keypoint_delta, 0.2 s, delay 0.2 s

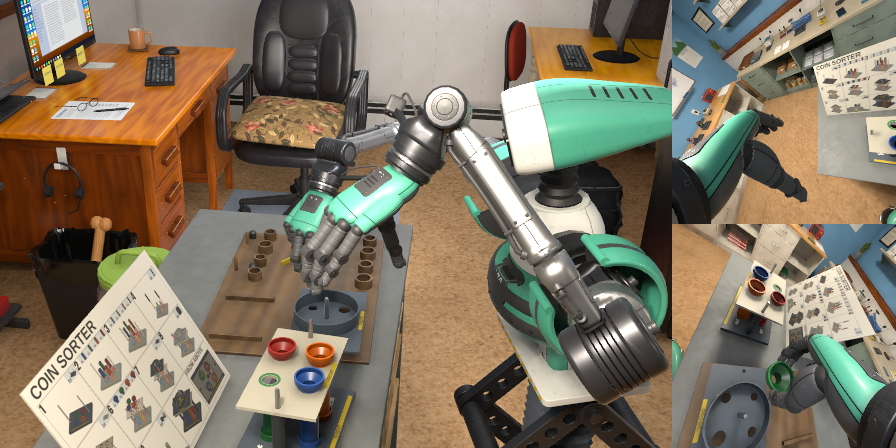R -36 786 1385, 1 100 0, -52 1 -85, 43, tips 15 17 124, 24 74 126, 7 74 125, -10 42 56, -22 42 51. L 28 496 863, 0 100 1, 93 0 37, 96, tips 15 12 123, 21 -106 124, 4 -106 125, -13 -107 122, -28 -104 102. Base. Camera 977, 0 45 89, 100 -1 0

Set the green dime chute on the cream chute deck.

R477476399492501485503499512t501515498i499493499m500493498r500499500l500500500 L500500500500500499500500499 B500500500
